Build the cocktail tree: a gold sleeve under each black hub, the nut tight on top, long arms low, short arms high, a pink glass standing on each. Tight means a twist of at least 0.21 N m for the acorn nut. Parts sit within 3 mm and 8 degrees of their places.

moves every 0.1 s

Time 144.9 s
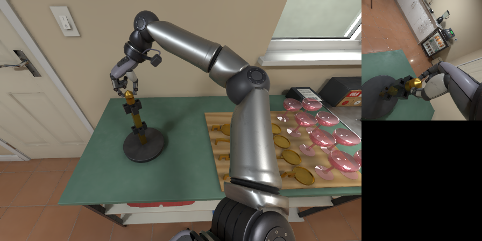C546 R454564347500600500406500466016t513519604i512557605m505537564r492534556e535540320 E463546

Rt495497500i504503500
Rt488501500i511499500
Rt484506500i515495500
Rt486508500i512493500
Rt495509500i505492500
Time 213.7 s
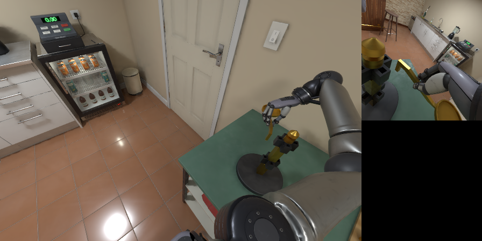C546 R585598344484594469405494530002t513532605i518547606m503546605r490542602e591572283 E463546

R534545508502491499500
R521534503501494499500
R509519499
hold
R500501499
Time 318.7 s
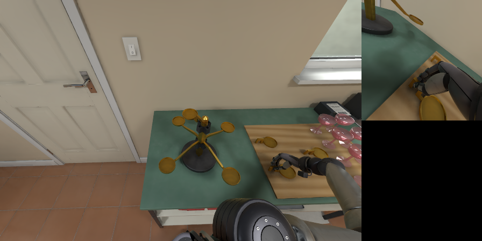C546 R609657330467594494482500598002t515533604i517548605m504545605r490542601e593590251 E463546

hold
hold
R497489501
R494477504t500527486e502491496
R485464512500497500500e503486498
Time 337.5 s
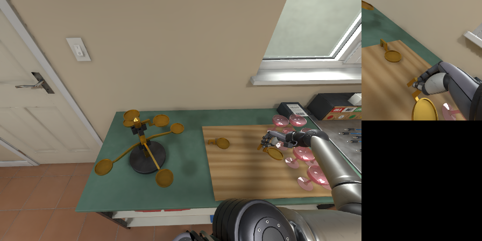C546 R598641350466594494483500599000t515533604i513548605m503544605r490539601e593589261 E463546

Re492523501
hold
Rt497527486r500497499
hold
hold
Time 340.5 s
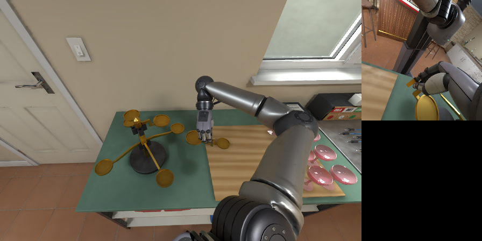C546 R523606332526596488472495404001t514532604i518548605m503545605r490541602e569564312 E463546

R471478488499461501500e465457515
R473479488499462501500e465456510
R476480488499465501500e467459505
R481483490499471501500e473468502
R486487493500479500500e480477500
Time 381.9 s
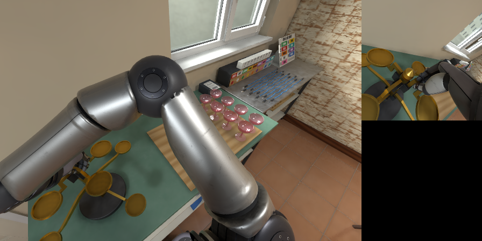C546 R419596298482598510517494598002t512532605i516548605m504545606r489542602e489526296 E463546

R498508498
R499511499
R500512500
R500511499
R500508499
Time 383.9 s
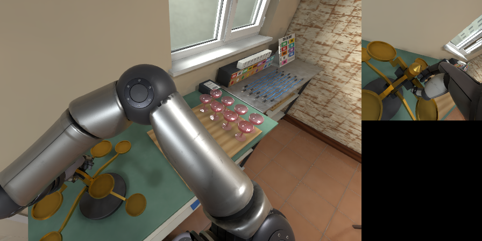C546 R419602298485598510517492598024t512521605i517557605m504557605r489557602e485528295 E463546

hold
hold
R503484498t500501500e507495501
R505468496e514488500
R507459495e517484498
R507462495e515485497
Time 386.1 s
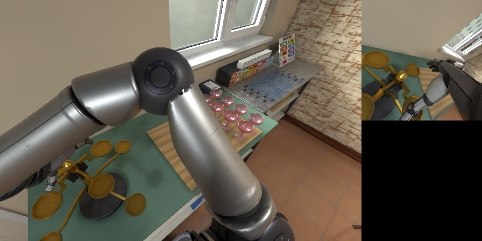C546 R422587297485598510517492598080t513470590i518607592m503607594r490606592e491522294 E463546

R517497511500503500500t500512510i500488509m500488509r500489508
R532499521500507500500t500510507i500495504m500494504r500494504
R545503530499510499500i500497502r500496503e535496520
R555508537499514499500t500500499i500496502m500497501r500498501e541499524
R559512540499516499500t500495496i500497502m500498501e543502525
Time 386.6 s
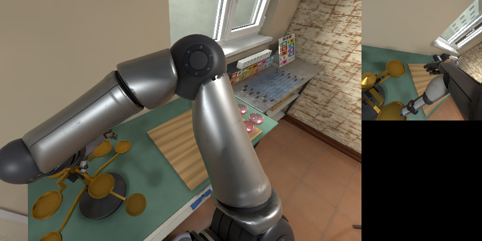C546 R439588308487599511531493595080t513481598i518596600m503597601r490597598e503520300 E463546

R560514541499518498500t499500500e543504522
R559516540498518498500t500506503i500497501m500498500e543506520
R559517540498520498500t500516506i499491503m500495501e542509518
R559517539498521498500t500502501i500501500m500501500e542511516
R559518539498521498500t500502501i500499501m500499501e541514514
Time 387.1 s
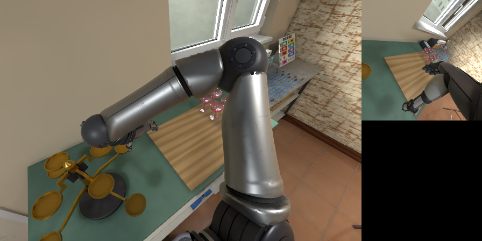C546 R465596327492599511557495582080t512487601i518593602m503595602r490597598e522524309 E463546

R559519539498522498500t500494498i500505498m500503500e541515512
R559519538498522498500e540517510
R559519537498523499500m500502499e539519508
R559519536498523499500e539520506
R560520535498523499500e538521505
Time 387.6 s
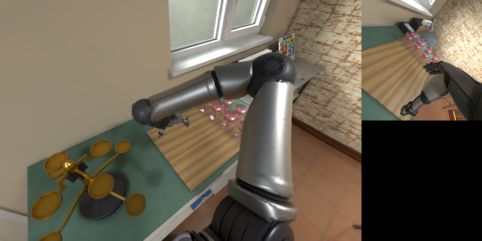C546 R492604344497600509581497558080t512483600i518596600m503597601r490597598e540531314 E463546

R561520534498522499500e536523503
R561520533497522499500e534523501
R562519532498521499500e534524498
R563519531498521500500e532524497
R564519530498520500500e530524496
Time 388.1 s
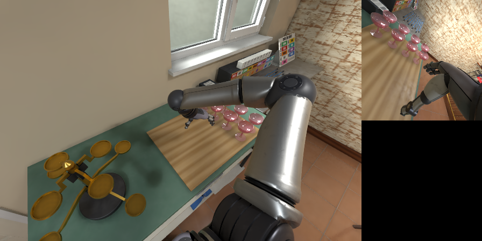C546 R520613359500600505596499528080t512483600i518596600m503597601r490597598e556542314 E463546

R565519529498519500500e527523495
R566518528498518500500e524523494
R567518527499517500500e521523494
R568517525499515500500e518522495
R569517524499514500500e514520496
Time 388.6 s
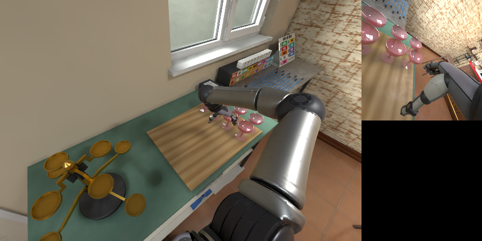C546 R549622371499600501600501502080t512483600i518596600m503597601r490597598e566552312 E463546

R570516522500512500500e511518497
R570516521500510499500e506515499
R568514519500508499500e502514502
R564513517500506499500
R551511513501504500500
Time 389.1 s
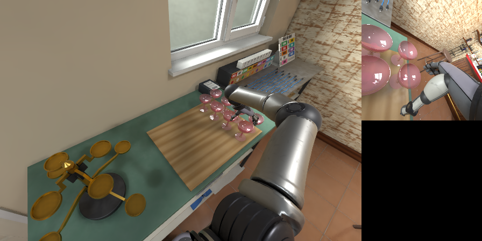C546 R579630379499600499599501488080t512483600i517596600m503597601r490597598e569559311 E463546

R536508509
R519504505
hold
hold
hold
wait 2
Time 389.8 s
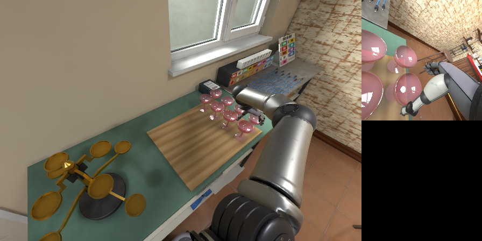C546 R587632382499600501599501487080t512483600i517596600m503597601r490597598e568561313 E463546

hold
hold
R498499499
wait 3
R500510499499500499500
R500521498499501499500
R500528498
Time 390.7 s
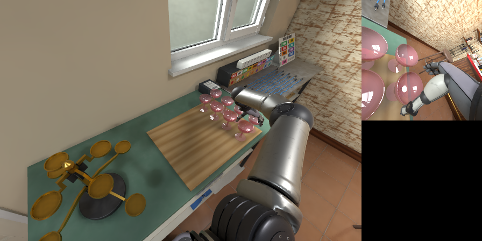C546 R586635382500600500599500487080t512483600i517596600m503597601r490597598e566562314 E463546

R500526499
R500517499
hold
hold
hold
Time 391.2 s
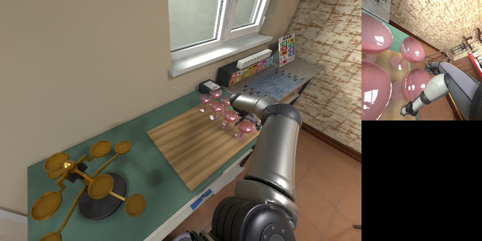C546 R587642381500600500599500486080t512483600i517596600m503597601r490597598e563564316 E463546

Rt500504502i500496502m500496502r500496502
Rt500505503i500495503m500495503r500495503
Ri500495503r500495503
Rt500504502i500495502m500495502r500495502
Rt500505502i500495502m500495501r500495501
Rt500505502i500496502m500495501r500495501
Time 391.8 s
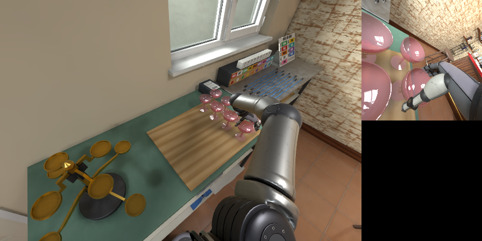C546 R587642381500600500599500486080t512489603i517589604m503590605r490589602e563564316 E463546

Ri500498501r500494500
Rt500499500i500498501m500494501r500495500
Ri500502499r500495500
Rm500495500r500495500
Rm500496500r500495500
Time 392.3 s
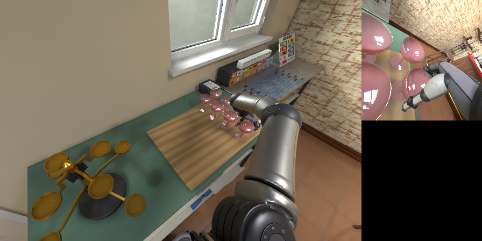C546 R587642381500600500599500486080t512489603i517588605m503581605r490579602e563564316 E463546

Rm500496499r500495500
Rm500495500r500495500
Rm500495500r500495500
R499499499m500495500r500495500
Rt500505502i500498501m500499500r500502500
Rt500512503i500495502m500499500
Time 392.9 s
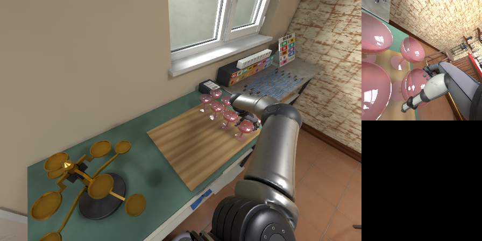C546 R587642381500600500599500486080t513488603i517586605m503577605r490576602e563564316 E463546

Rt500518504i500492502m500498500
Rt500516504m500496500r500499500
Rm500495500r500498500
hold
Rr500499500
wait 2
R499485499
R498468499500499500500
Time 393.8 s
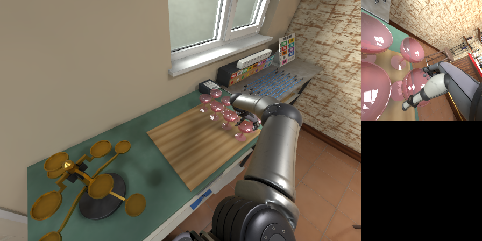C546 R587641381500600499599500486078t513490603i518585606m503578605r490577602e564563316 E463546

R493447500500497500500e519486484
R487434500500494500500e519485484
R475430503500489500500e514483485
R463433507499483500500e504479491
R452444512499478500500
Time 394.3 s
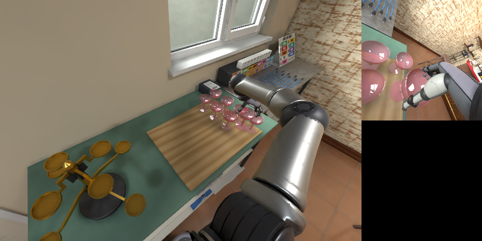C546 R579615383500600500600500499078t513490603i518585606m503578605r490577602e570556310 E463546

R447457516499476500500
R453471517499478500500
R465482514499483500500
R480490509
R491495504500496500500
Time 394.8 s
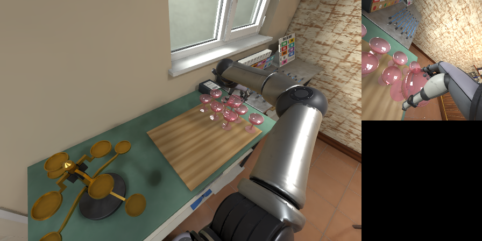C546 R562602389500600498596500528078t513490603i518584606m503578605r490577602e564548312 E463546

hold
Rt499514503i499495501m501495500
hold
B500500501
B499500508
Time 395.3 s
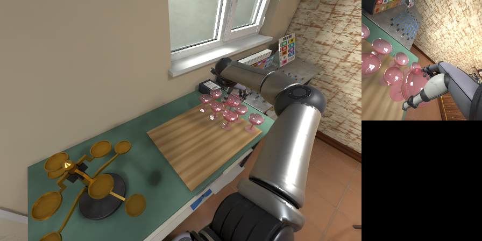C546 R561602390501600498596500528078t512491604i518584606m503577606r490577602e563547312 E463546

B498501520
B496501534
B494502548
B492502559
B491503567
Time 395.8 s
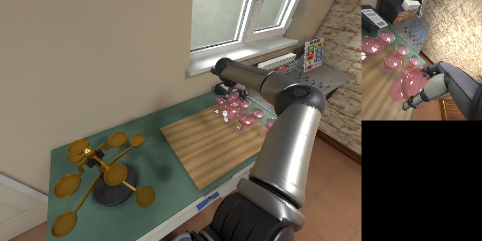C546 R561602390500600498596500528077t512491604i518584606m503577606r490577602e563547312 E463546

B491502572
B491502574
B491502573
B492503568
B493502561
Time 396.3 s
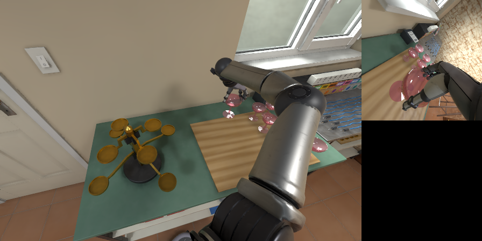C546 R561602390501600498596500528077t512491604i518584606m503577606r490577602e563547312 E463546

B494502551
B495502539
B497501525
B499500511
B500500509
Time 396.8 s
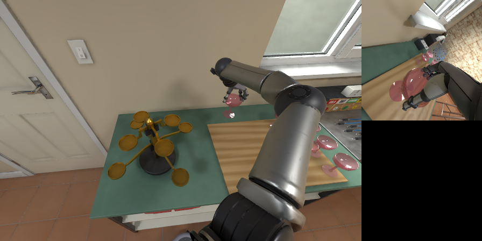C546 R561602390501600498596500528077t512491604i518584606m503577606r490577602e563547312 E463546

Rt501514503i498495501 B500500519
B500500534
B501500547
B501500558
B501500566
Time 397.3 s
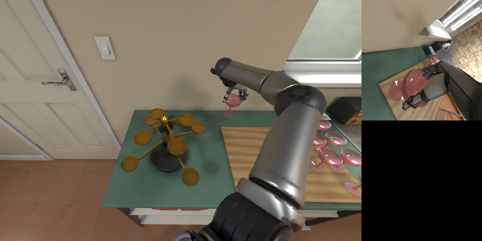C546 R561602390500600498596500528077t513491604i517584606m503577606r490577602e563547312 E463546

B501500571
B501500574
B500500573
B500500569
B501500561
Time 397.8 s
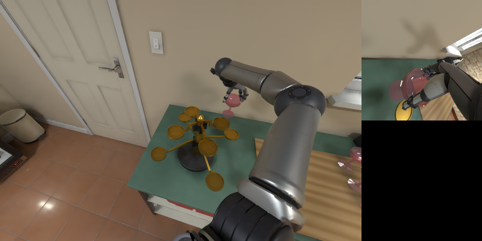C546 R561602390501600498596500528077t513491604i517584606m503577606r490577602e563547312 E463546

R500499498 B501500551
B501500540
B500500526
Rt499513503i500495502 B500500512
hold
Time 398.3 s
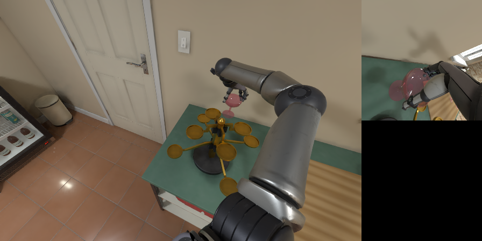C546 R561602390501600498596500528077t513491604i517584606m503577606r490577602e564547312 E463546

hold
hold
hold
R487497503500496500500
R474495507500490500500
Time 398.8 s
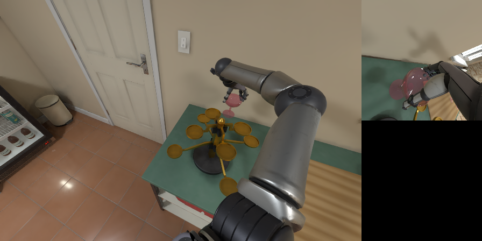C546 R560602390500600498596500529077t513492604i517584606m503578606r490577602e563547312 E463546

R455494512500484500500
R442495514499480501500
R436500513499478501500
R439507511499479501500
R455513507500485500500t498512502i500496501r500498500e480503510
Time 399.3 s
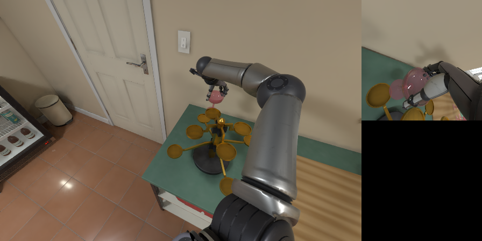C546 R537602396501600497583501555077t513492604i517584606m503578606r490577602e551543317 E463546

R472516503500491501500
R487512500
R495506499501498501500
hold
hold
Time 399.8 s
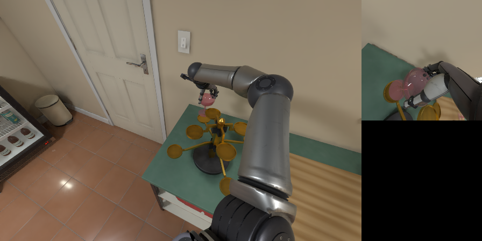C546 R529607397500600497578501562075t512493604i517584606m503578606r490577602e548545318 E463546

R500499499500500500500
hold
hold
hold
R499506499499500498500
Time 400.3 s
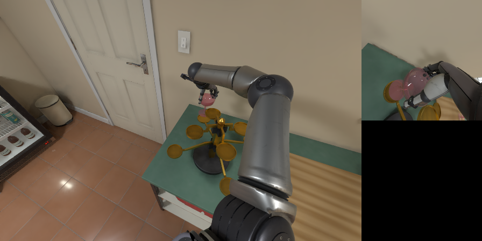C546 R530607397500600497578501562075t512493604i517584606m503578606r490577602e548545319 E463546

R499513500498500497500t500510502i500495501m500494499r500497500
R500520500497500497500
R500522500498500498500
R500519499
R500514498
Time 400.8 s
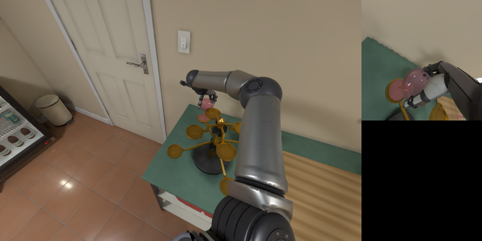C546 R530616397504600494578501562075t512493604i517583606m503578605r490577602e545547321 E463546

R500507498
R500503498
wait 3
Rt500505501i500498500m500497500r500499500
Rt500499500i500499500m500499500r500499500
Rt500499500i500502500m500502500r500502500
Rt500498500i500503500m500503500r500503500
